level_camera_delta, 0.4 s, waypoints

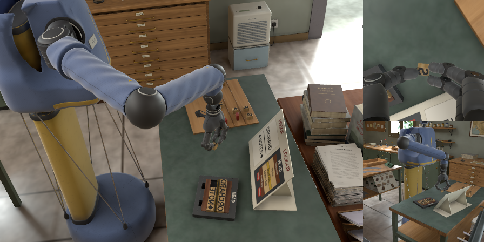R 53 1213 1278, 0 100 1, 60 -1 80, 19, tips 0 -22 159, 15 19 160, -15 19 160. Camera 1289, -5 64 77, 100 7 0

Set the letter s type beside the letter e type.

R488500389499577500485t500502498i500499499m500497499
